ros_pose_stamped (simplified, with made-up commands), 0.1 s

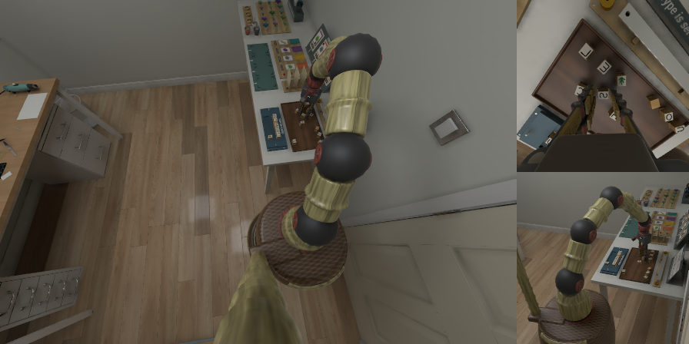R 649 -263 42, 1 -1 -100, -79 -61 0, 31. Base. Camera 34 174 869, 35 -9 -93, -25 -97 0
pose: {position: {x: 0.6494, y: -0.2632, z: 0.0418}, orientation: {x: 0.897, y: -0.442, z: 0.004, w: 0.001}}
gripper: {position: 0.0313}
base: {forward: 0.0000, left: 0.0000, turn_left: 0.000}

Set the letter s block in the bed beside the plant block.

pose: {position: {x: 0.6489, y: -0.2627, z: 0.0352}, orientation: {x: 0.897, y: -0.442, z: 0.004, w: 0.001}}
base: {forward: 0.0001, left: 0.0000, turn_left: 0.000}
